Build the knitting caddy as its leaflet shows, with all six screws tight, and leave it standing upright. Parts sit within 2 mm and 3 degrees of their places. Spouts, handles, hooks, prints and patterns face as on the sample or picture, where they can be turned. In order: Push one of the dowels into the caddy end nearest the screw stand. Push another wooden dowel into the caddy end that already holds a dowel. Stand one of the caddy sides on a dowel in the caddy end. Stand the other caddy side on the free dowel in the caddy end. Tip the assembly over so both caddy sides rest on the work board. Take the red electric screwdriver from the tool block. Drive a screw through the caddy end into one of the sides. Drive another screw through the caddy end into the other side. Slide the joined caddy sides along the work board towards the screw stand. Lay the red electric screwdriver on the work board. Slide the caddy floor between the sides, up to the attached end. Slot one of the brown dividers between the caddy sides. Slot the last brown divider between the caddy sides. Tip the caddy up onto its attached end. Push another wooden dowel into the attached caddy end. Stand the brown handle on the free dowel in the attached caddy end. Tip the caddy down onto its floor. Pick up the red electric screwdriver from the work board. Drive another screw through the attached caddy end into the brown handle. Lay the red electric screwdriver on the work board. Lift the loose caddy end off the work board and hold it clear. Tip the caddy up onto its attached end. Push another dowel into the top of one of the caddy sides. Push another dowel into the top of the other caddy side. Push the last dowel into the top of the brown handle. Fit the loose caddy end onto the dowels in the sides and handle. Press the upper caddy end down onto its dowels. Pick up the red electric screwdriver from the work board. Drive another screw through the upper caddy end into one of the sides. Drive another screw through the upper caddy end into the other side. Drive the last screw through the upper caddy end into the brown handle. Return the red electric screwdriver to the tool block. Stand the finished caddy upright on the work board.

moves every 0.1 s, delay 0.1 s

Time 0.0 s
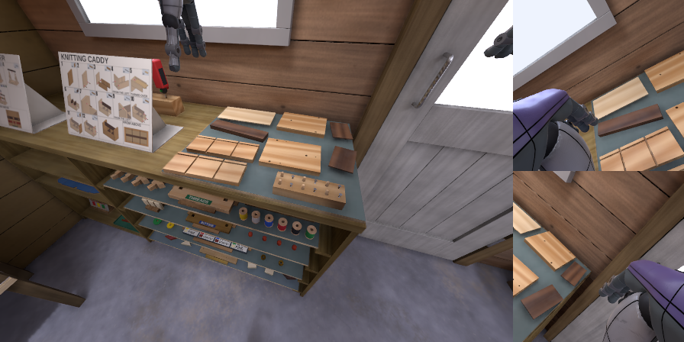C544 R587514313500600500511500599096t515488623i521606624m504606625r487607622e619513242 L469520345500600500489500401096t515512623i521394624m504394625r487393622e408508288 E506544

hold
R500498500 L500497500
R500492499e499499506 L500491499e504503506
R500484499e498495509 L500484499e507502509
R500478500e497490510 L500478500501500500500e509497509
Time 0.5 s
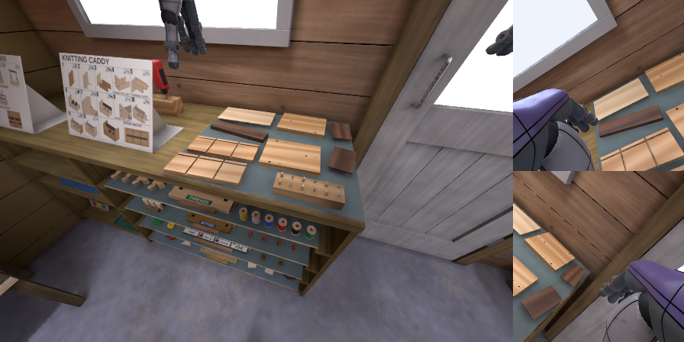C544 R587513313500600500510500599096t515488623i521606624m504606625r487607622e619514245 L469518345500600500490500401096t515512623i521394624m504394625r487393622e410511290 E506544

R500475500501500500500e496486510 L500475500e510492507
R500475499e496484507 L500475499e509488505
R500479499e497484505 L500480499e507488503
R500483500e498485503 L500483500e504488502
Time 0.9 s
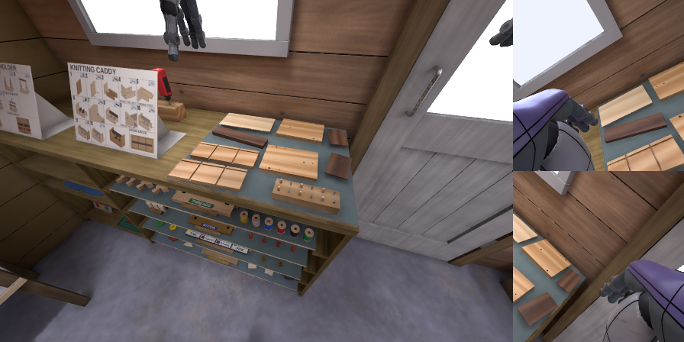C544 R587510315500600501510499599096t515488623i521606624m504606625r487607622e618516250 L469516346500600501489501401096t515512623i521394624m504394625r487393622e414514294 E506544

R500481500e498482502 L500480501e505486502
R500478500e497480502 L500478500e506484502
R500478500e497480502 L500478499e506485501
R500480500e497482502 L500480500e506486501
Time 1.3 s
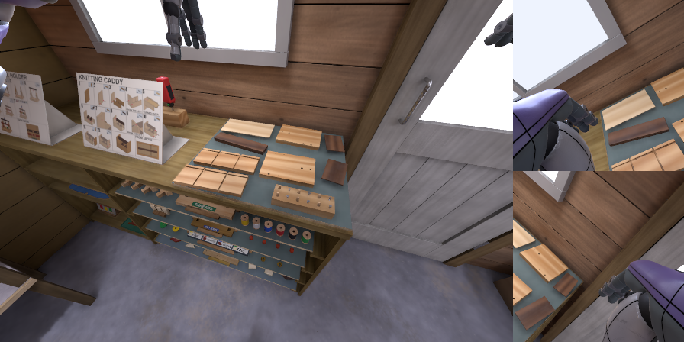C544 R587511317500600501510499599096t515488623i521606624m504606625r487607622e617517253 L469516349500600501489501401096t515512623i521394624m504394625r487393622e416517297 E506544

R500483500e498484501 L500484500e505488501
R500484501e498483500 L500484501e506489500
R500486501e499484499 L501486501e506490500
R500494501499500500500e499491500 L500495502499500500500e506498501
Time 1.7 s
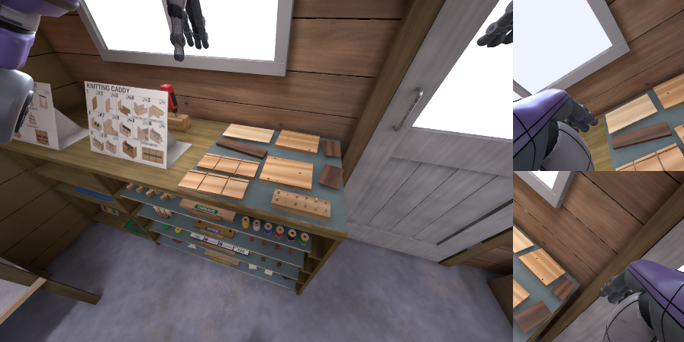C544 R588513320500600501510499599096t515488623i521606624m504606625r487607622e616520256 L470518352500600501489501401096t515512623i521394624m504394625r487393622e419521300 E506544

R500500502 L500500502e505503502
hold
L500500500
hold
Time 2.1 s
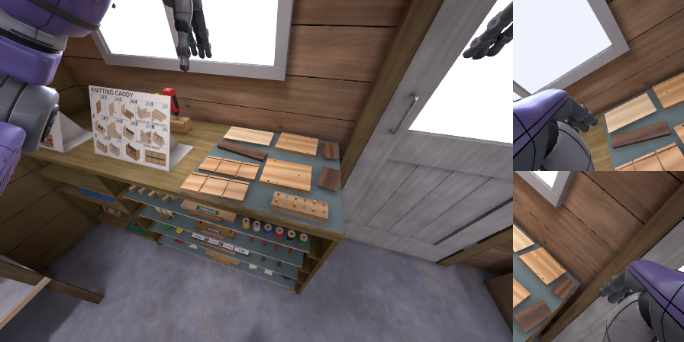C544 R588515321500600500510500599096t515488623i521606624m504606625r487607622e616522257 L470521353500600500489500401096t515512623i521394624m504394625r487393622e420525301 E506544

hold
hold
R498500500500500501500
R495501501500500504500
R490503502501500508500e501502497
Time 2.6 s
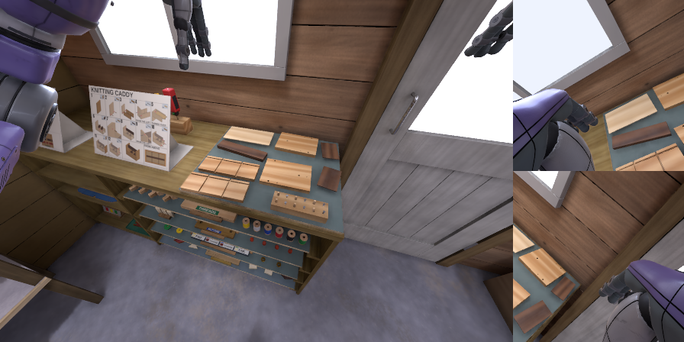C544 R587515321499600500510500599096t515488623i521606624m504606625r487607622e616522257 L470521353500600500489500401096t515512623i521394624m504394625r487393622e420525302 E506544

R486504503501500511500e503503496
R482504502500500514500e504503495
R479504502500500518500e505505493
R475503501499501522500e505506492
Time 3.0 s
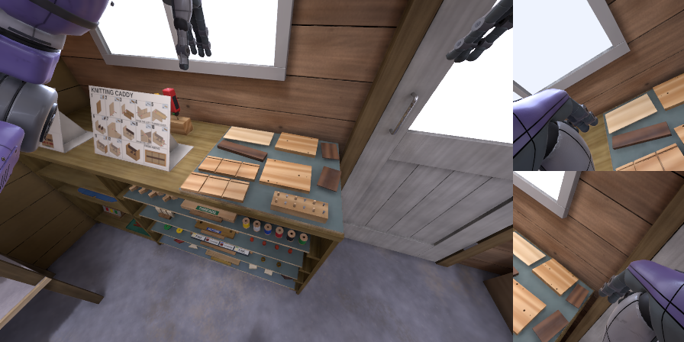C544 R580517322481598501510501599096t515488623i521606624m504606625r487607622e618523255 L470521353500600500489500401096t515512623i521394624m504394625r487393622e420525302 E506544

R470502499498502527500e506507490
R467499497496503531500e506509489
R467495495493504534500e505510491
R466490494490505539500e506509488
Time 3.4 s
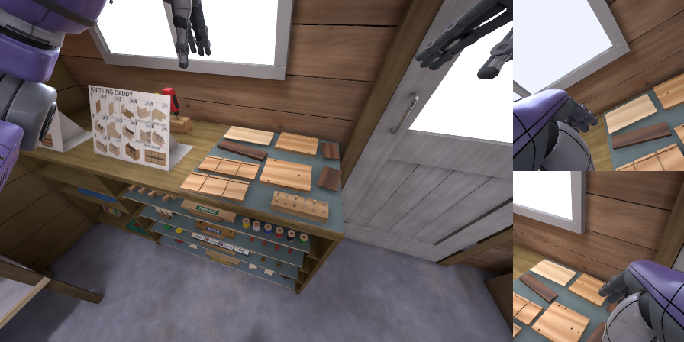C544 R565516321443582498511511599096t515488623i521606624m504606625r487607622e620526251 L470520353500600500489500401096t515512623i521394624m504394625r487393622e421524302 E506544

R468484493486506542500e506506486
R472478492482507545500e506507485
R478471493477508549500e506508484
R487468497472509552500e506509483
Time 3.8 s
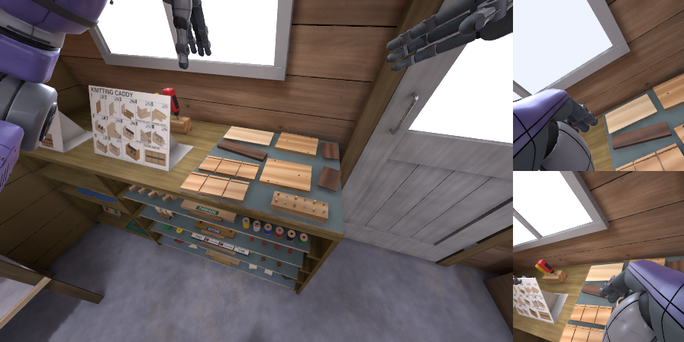C544 R550507318405531492505539592096t515488623i521606624m504606625r487607622e622530245 L470521353500600500489500401096t515512623i521394624m504394625r487393622e420525302 E506544

R498464502468510555500e506508481
R511465508464510556500e506507479
R523469514460510557500
R535477521457509560500
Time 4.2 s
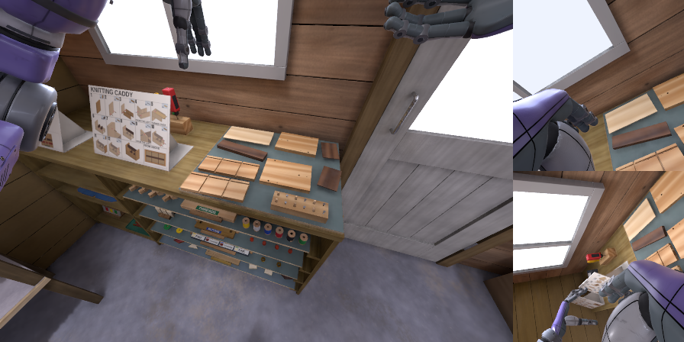C544 R552488321413452512470571564096t515488623i521606624m504606625r487607622e625532237 L470520353500600500489500401096t515512623i521394624m504394625r487393622e421524302 E506544

R542487525456508561500
R543496526459505558500
R538501525463503555500
R528503523468501549500e501499498
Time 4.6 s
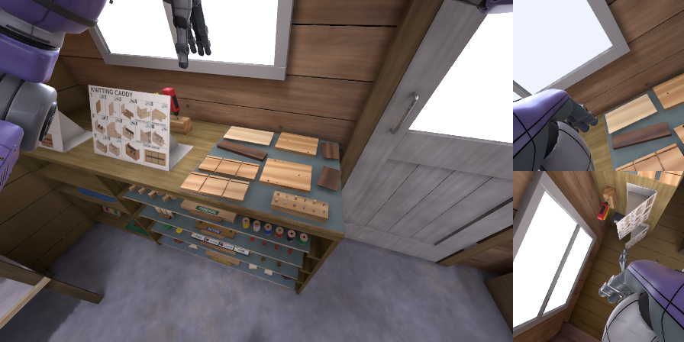C544 R572483333476425561417549528096t515488623i521606624m504606625r487607622e626534231 L470520353500600500489500401096t515512623i521394624m504394625r487393622e421524302 E506544

R515505521472499543500e500497504
R506509520473498539500
R500517519471497538500
R497526516468497537500e498499510
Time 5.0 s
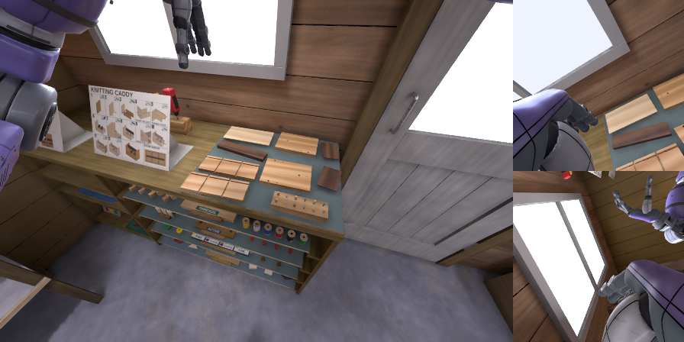C544 R579487344515456589401498516096t515488623i521606624m504606625r487607622e625533234 L470520353500600500489500401096t515512623i521394624m504394625r487393622e421524302 E506544

R494538513463497536500
R490548507459497536500
R485552498457498536500
R481554490457499533500
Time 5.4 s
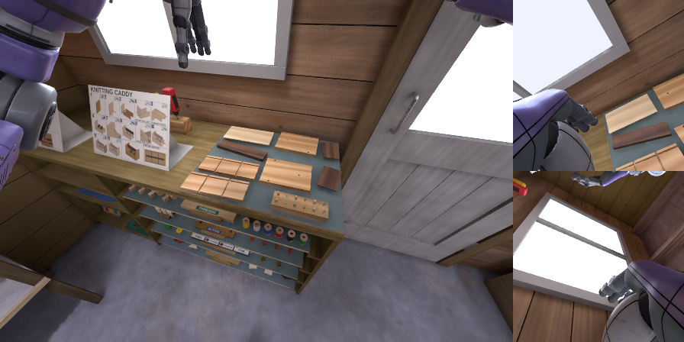C544 R576507348519521596413458526096t515488623i521606624m504606625r487607622e625532237 L470520353500600500489500401096t515512623i521394624m504394625r487393622e421524302 E506544

R477554481456500530500
R476549473457500526500
R477544467457501522500
R484535465461503516500
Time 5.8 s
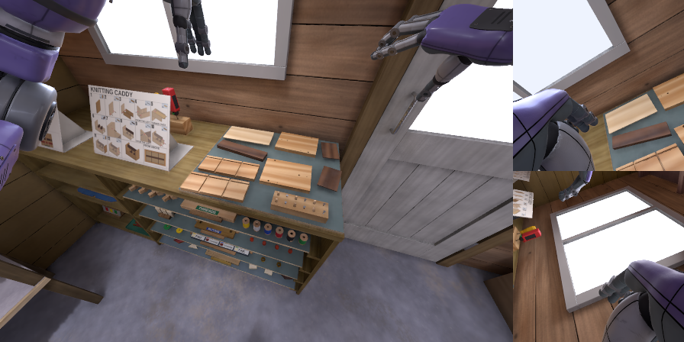C544 R565532337497578562434452558096t515488623i521606624m504606625r487607622e624532239 L470520353500600500489500401096t515512623i521394624m504394625r487393622e421524302 E506544

R494524468468505508500
R501517472474505503500
R507511477480505499500
R511506482484506497500
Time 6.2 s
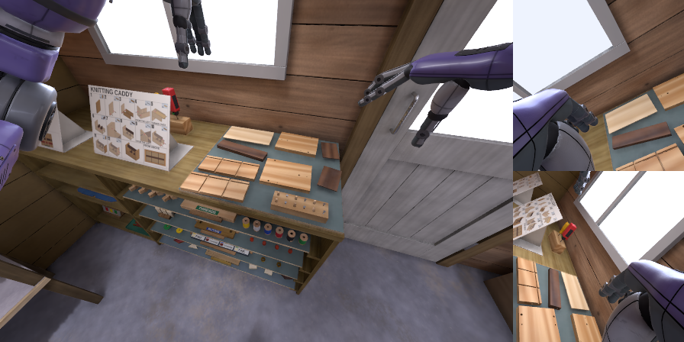C544 R563542323491597523443476579096t515488623i521606624m504606625r487607622e624531239 L470520353500600500489500401096t515512623i521394624m504394625r487393622e421524302 E506544

R512503485488505496500
R511502487490505496500
R510501489492504497500e499501502
R509501491494503497500e499503503
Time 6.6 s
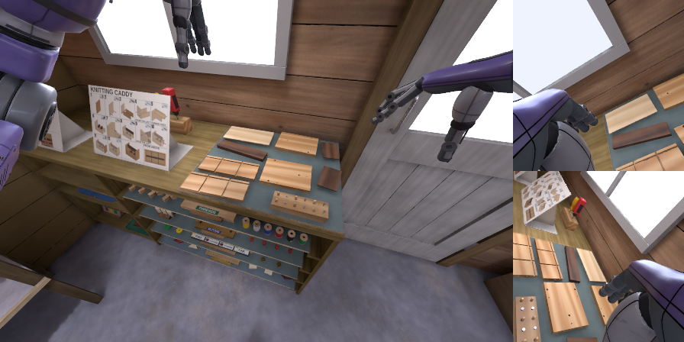C544 R568544316497600507449493586096t515488623i521606624m504606625r487607622e624530240 L470520353500600500489500401096t515512623i521394624m504394625r487393622e421524302 E506544

R507501493495503498500
R504500495496502499500
R502500498498501499500
hold
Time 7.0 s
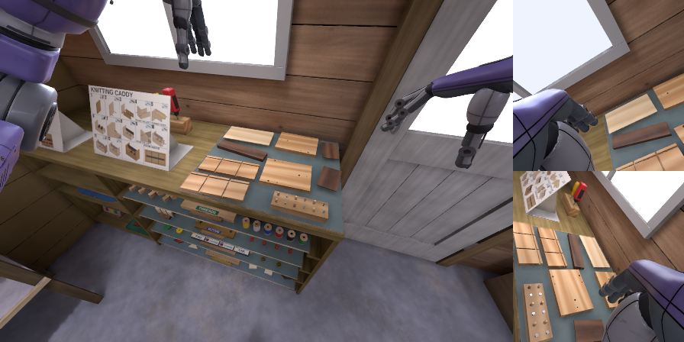C544 R571544313499600500452500588096t515488623i521606624m504606625r487607622e624531240 L470520353500600500489500401096t515512623i521394624m504394625r487393622e420525302 E506544

hold
hold
E492506
E479517
E471524
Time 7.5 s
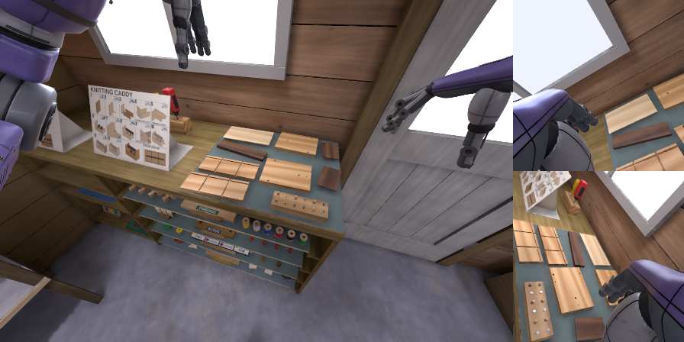C545 R570544314500600500451500587096t515488623i521606624m504606625r487607622e624530242 L468520352500600500491500400096t515512623i521394624m504394625r487393622e419524300 E506544

E476520
hold
hold
hold
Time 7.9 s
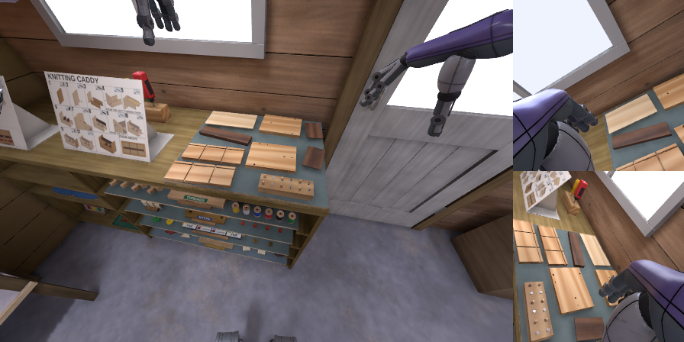C549 R562543321500600500443500582096t515488623i521606624m504606625r487607622e622529254 L456519350500600500500500400096t515512623i521394624m504394625r487393622e413523293 E500549

hold
hold
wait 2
B507504495
B518511487
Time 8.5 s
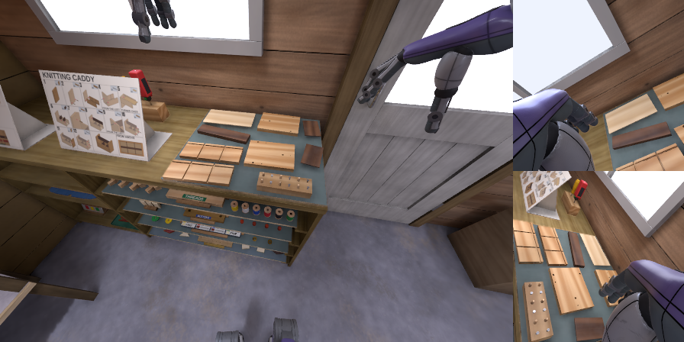C549 R561543321500600500442500582096t515488623i521606624m504606625r487607622e622529255 L456518349500600500501500400096t515512623i521394624m504394625r487393622e413523294 E500549

B531518479
B542523472
B549527466
B553529463
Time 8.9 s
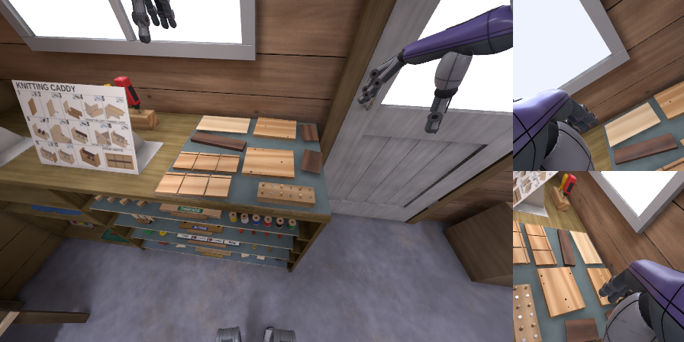C549 R561543321500600500443500582096t515488623i521606624m504606625r487607622e622529255 L456519349500600500501500400096t515512623i521394624m504394625r487393622e413523293 E500549

B553529464
B548527468
B542524471
B530517479
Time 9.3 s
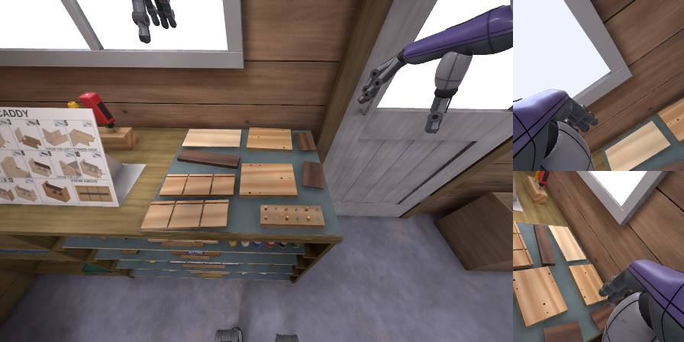C549 R561543321500600500443500582096t515488623i521606624m504606625r487607622e623529254 L456519349500600500500500400096t515512623i521394624m504394625r487393622e414523292 E500549

B518510487
hold
hold
hold
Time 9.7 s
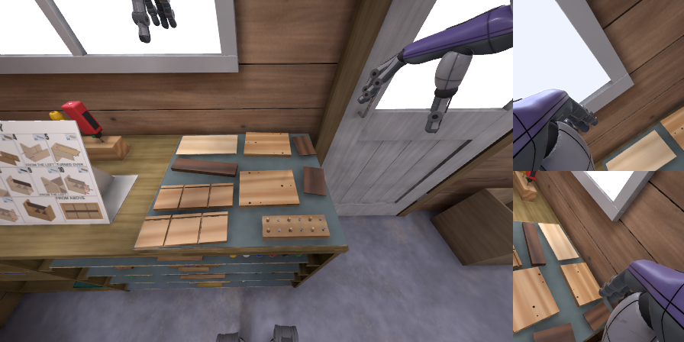C549 R561543321500600500443500582096t515488623i521606624m504606625r487607622e622529255 L456519349500600500500500400096t515512623i521394624m504394625r487393622e413523293 E500549

R500500499
hold
hold
hold
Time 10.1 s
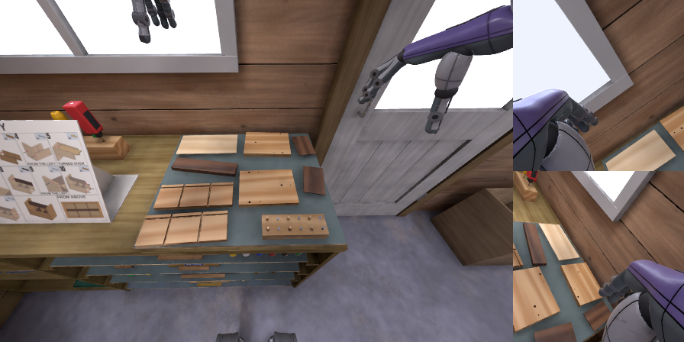C549 R561543321500600500443500582096t515488623i521606624m504606625r487607622e622529254 L456519349500600500500500400096t515512623i521394624m504394625r487393622e413523293 E500549

hold
hold
Ri499500500m500490500r500497501
Ri497500500m500466493r500476499
Ri495500500m501445471r501442481
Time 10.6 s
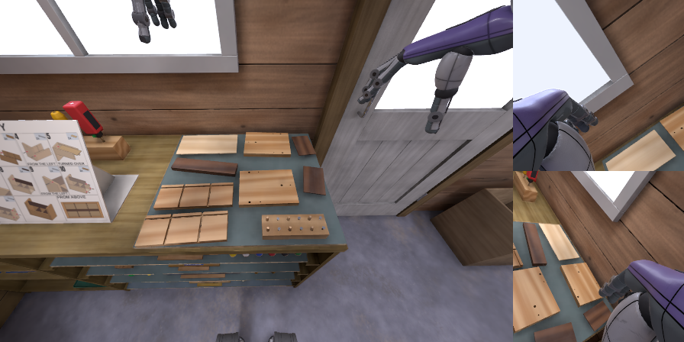C549 R561543321500600500443500582096t515488623i521606624m504601625r488605622e622529254 L456519349500600500501500400096t515512623i521394624m504394625r487393622e413523293 E500549

Ri495500500m502450457r502439455
Rm502472461r503461449
Rm501491479
Rm501498492r501499485
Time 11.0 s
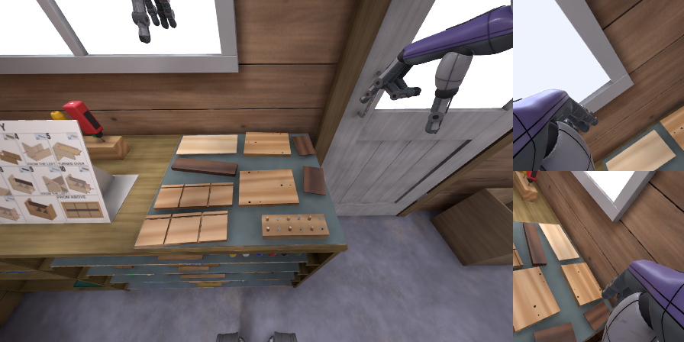C549 R561543321500600500443500582072t515488623i515605624m506544582r490540576e622529254 L456519349500600500501500400096t515512623i521394624m504394625r487393622e413523293 E500549

Rm500500494r500500494
hold
hold
hold
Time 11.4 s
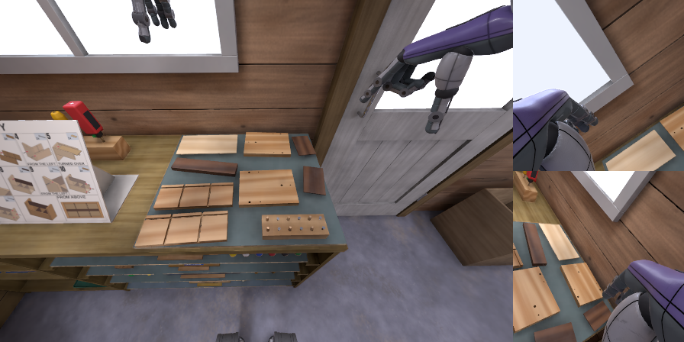C549 R561543321500600500443500582072t515488623i515605624m506544574r490540566e622529254 L456519349500600500500500400096t515512623i521394624m504394625r487393622e413523293 E500549

hold
hold
R495506498500497500500t500503501i500491502
R488513496500494500500t500509502i500486502
R480523493500489500500t500511501i500484501
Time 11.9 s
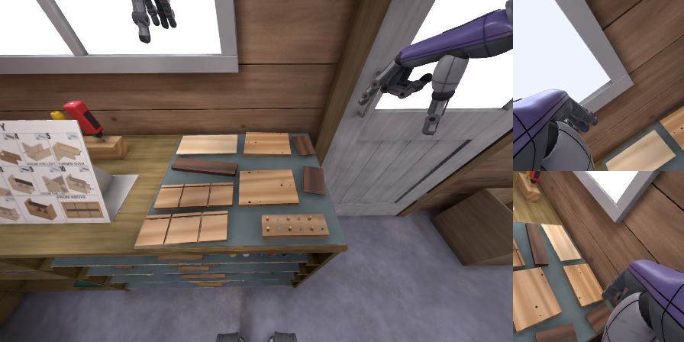C549 R559545320500600500439500579065t515491624i515597625m506544574r490540566e622530255 L456519349500600500500500400096t515512623i521394624m504394625r487393622e413523293 E500549

R473530491500486500500t500512501i500488500
R468536490500483500500t500510500i500489500
R465538489500482500500t500510500i500488500
R465539488500482500500t500510500i500488500
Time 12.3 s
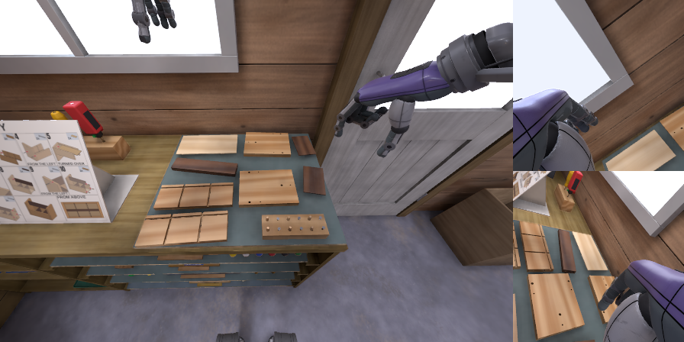C549 R546560316500600500422500563043t515505625i515582626m506544574r490540566e621534258 L456519349500600500501500400096t515512623i521394624m504394625r487393622e413523293 E500549

R465539488500481500500t500510500i500488500
R465539489500481501500t500509500i500488500
R465539489500482501500t500509500i500492500e487516520
R465540488500482500500t500509500i500494500e486516521
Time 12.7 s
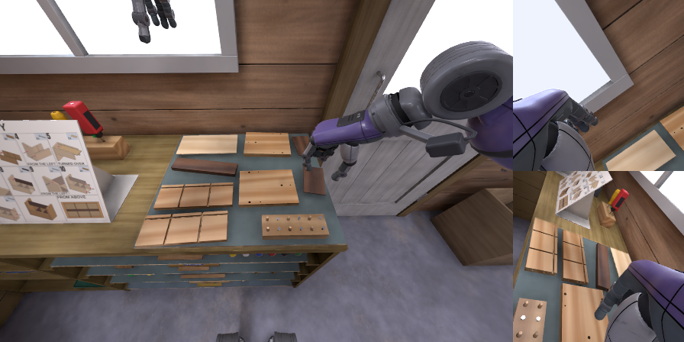C549 R531577310500600500408500538024t515516625i515568626m506544574r490540566e616541266 L456519349500600500501500400096t515512623i521394624m504394625r487393622e413523293 E500549

R465538488500482500500t500510500i500496500
R465539489500481500500t500508500i500499500
R466539489500482500500t500509498i501489497m500500499r500500499
R470539490500484500500t500502500i500499500m500500501r500501500
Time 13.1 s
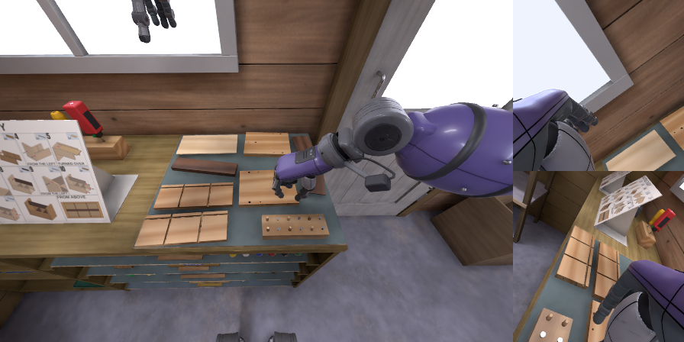C549 R516594305501600500401501512012t515527625i516563625m506544574r490540566e607551275 L456519349500600500501500400096t515512623i521394624m504394625r487393622e413523293 E500549

R475537492500487501500t500504499i500497499m500500501
R484529495500492501500t501511497i501492497m500500498r500500498
R492520497500496500500t500501500i500501500m500499500r500499500
R497510499501498500500t499499501i499505502m500499500
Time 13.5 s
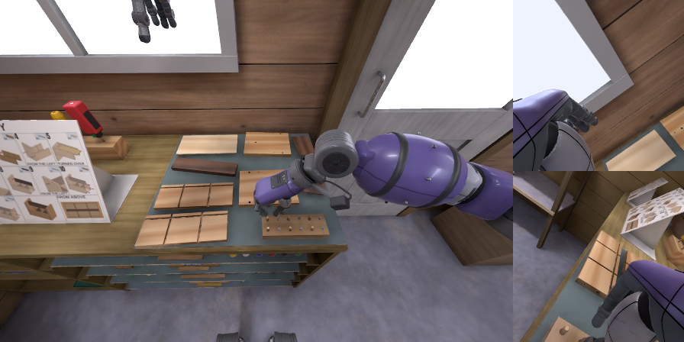C549 R508607303500600500400500498000t516535623i516556623m506544573r490540565e601558279 L456519349500600500501500400096t515512623i521394624m504394625r487393622e413523293 E500549

Rt499495502m500500501r500500501
Ri499504501
hold
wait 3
R500502502
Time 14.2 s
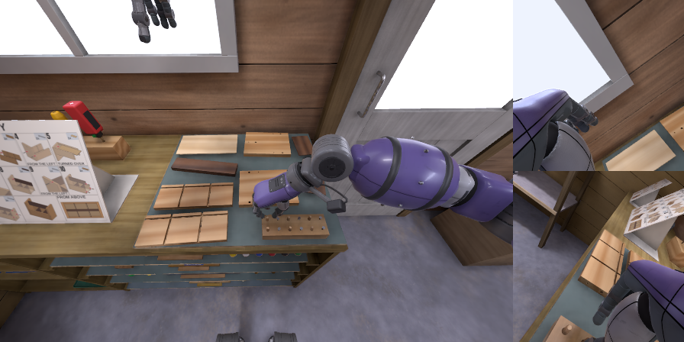C549 R508607303500600500400500498009t515530625i515563626m506544574r490540566e601559279 L456519349500600500500500400096t515512623i521394624m504394625r487393622e413523293 E500549

R500504504
R500507504
R500509503
R500511502
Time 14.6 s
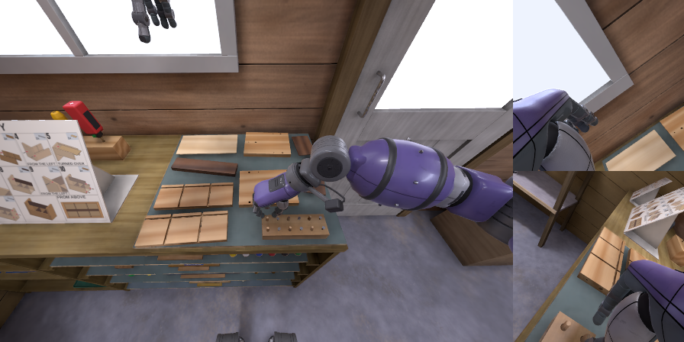C549 R508610304500600500400500498009t515530625i515563626m506544574r490540566e600560279 L456519349500600500501500400096t515512623i521394624m504394625r487393622e413523293 E500549

R500511501
R500509500
R500506500
R500503500
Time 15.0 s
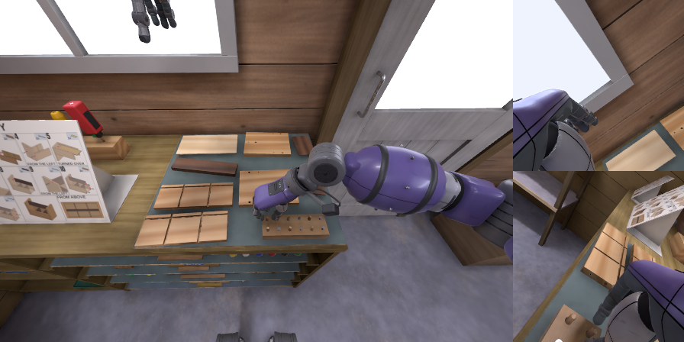C549 R508614304500600500400500498009t515530625i515563626m506544574r490540566e600562278 L456519349500600500501500400096t515512623i521394624m504394625r487393622e413523293 E500549

hold
hold
hold
hold
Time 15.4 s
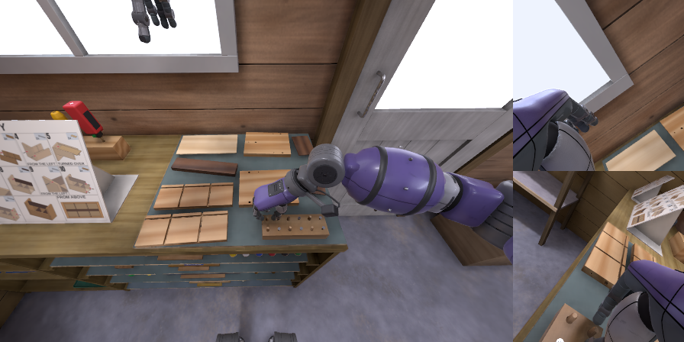C549 R508614304500600500400500498009t515530625i515563626m506544574r490540566e600562278 L456519349500600500500500400096t515512623i521394624m504394625r487393622e413523293 E500549

Rt500507500i501494500
hold
Ri501494500
Rt500506500i500494500
Rt500505500i500494500
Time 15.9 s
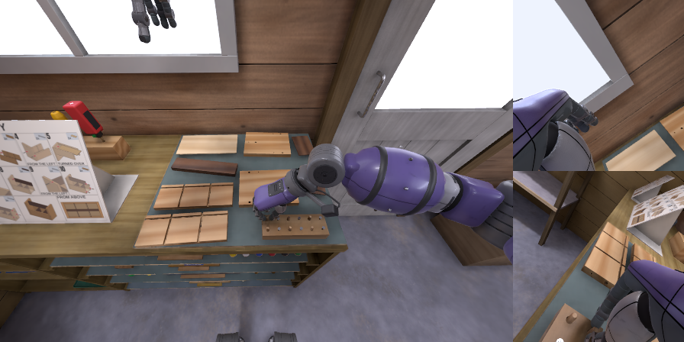C549 R508614304500600500400500498000t515536625i516557626m506544574r490540566e600562278 L456519349500600500500500400096t515512623i521394624m504394625r487393622e413523293 E500549

Rt500502499i500497499
Rt501505497i501494497m500500498r500500499
Rm500500497r500500497
Rt501508498i501493498m500500497
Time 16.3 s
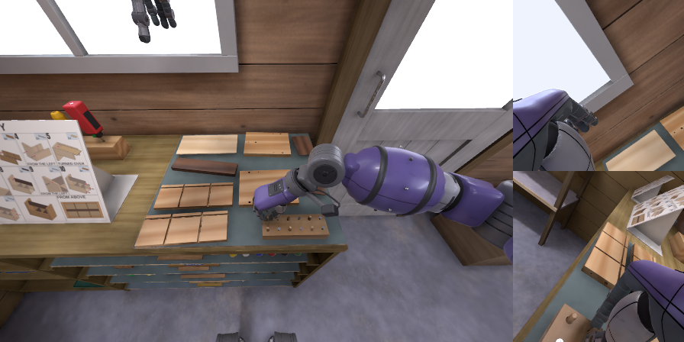C549 R508614304500600500400500498000t515537624i516556625m506544572r490540565e600562278 L456519349500600500500500400096t515512623i521394624m504394625r487393622e413523293 E500549

Rm500500497r500500497
hold
Ri501492498m500500497r500501498
hold
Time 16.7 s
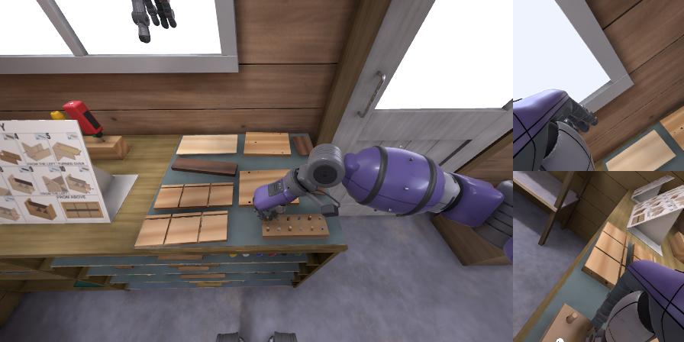C549 R508614304500600500400500498000t515537625i516556626m506544569r490540562e600562278 L456519349500600500500500400096t515512623i521394624m504394625r487393622e413523293 E500549

hold
hold
hold
R501497500
